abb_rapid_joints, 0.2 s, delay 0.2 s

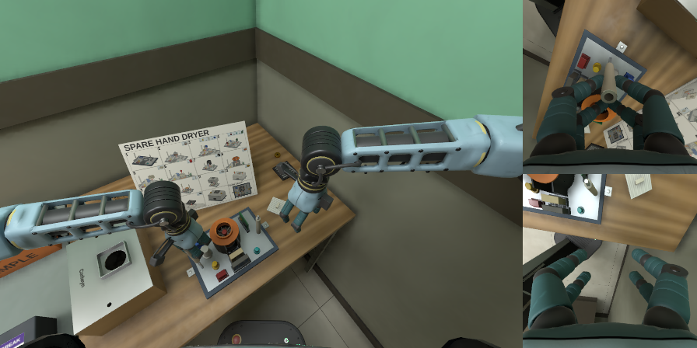R joints 100 38 -108 119 -89 76 -55, 384 -100 1070, 0 0 -100, 70 -71 0, 58, tips 18 -38 130, 19 37 131, -19 37 131, -19 -37 131. L joints 63 61 -90 130 -115 80 135, 333 186 978, -1 -2 -100, 43 90 -2, 9, tips 18 12 131, 19 -13 131, -19 -8 128, -19 4 128. Torso joints 846. Base. Camera 130 1 1541, 63 0 -77, 1 -100 0
T_ROB_R: MoveAbsJ [100.3,38.2,-108.5,119.4,-89.0,75.7,-54.9], vmax, fine, tool0;
T_ROB_R: g_MoveTo 58.4;
T_ROB_R: Set_thumb [18.2,-37.6,130.5];
T_ROB_R: Set_index [18.6,36.9,130.7];
T_ROB_R: Set_middle [-18.6,37.2,130.6];
T_ROB_R: Set_ring [-18.6,-37.2,130.7];
T_ROB_L: MoveAbsJ [62.7,61.2,-89.9,129.9,-115.0,79.5,135.2], vmax, fine, tool0;
T_ROB_L: g_MoveTo 8.8;
T_ROB_L: Set_thumb [17.9,11.6,130.7];
T_ROB_L: Set_index [18.6,-13.4,130.9];
T_ROB_L: Set_middle [-18.6,-7.7,128.4];
T_ROB_L: Set_ring [-18.6,3.6,128.0];
Set_torso [845.9];
Set_base [0.0,0.0,0.0];

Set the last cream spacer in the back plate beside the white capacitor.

T_ROB_R: MoveAbsJ [100.3,38.1,-108.5,119.3,-88.9,75.7,-54.9], vmax, fine, tool0;
T_ROB_R: g_MoveTo 58.7;
T_ROB_R: Set_thumb [18.2,-37.6,130.4];
T_ROB_R: Set_index [18.6,37.7,130.6];
T_ROB_R: Set_middle [-18.6,38.0,130.6];
T_ROB_R: Set_ring [-18.6,-38.2,130.8];
T_ROB_L: MoveAbsJ [57.2,58.3,-93.2,123.6,-121.9,73.6,134.6], vmax, fine, tool0;
T_ROB_L: g_MoveTo 0.0;
T_ROB_L: Set_thumb [17.7,-0.6,125.6];
T_ROB_L: Set_index [19.6,7.6,120.9];
T_ROB_L: Set_middle [-18.6,3.7,122.3];
T_ROB_L: Set_ring [-18.6,-6.5,121.7];
Set_base [0.0,-0.1,0.0];
